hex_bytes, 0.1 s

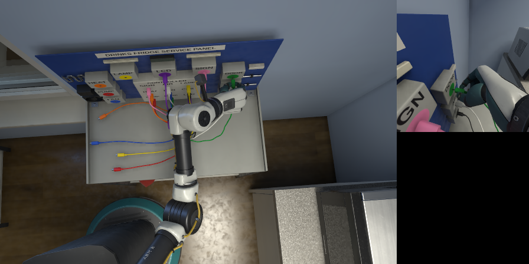R 111 988 330, 9 76 64, 99 -11 0, 1, tips 16 36 124, 16 59 125, 7 45 63, -10 43 56, -21 42 51. Base. Camera 1270, 0 98 18, 100 0 0

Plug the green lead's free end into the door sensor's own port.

800800800800800800FFF80981B7F280D7E67F4800800800800800800800800800800800800
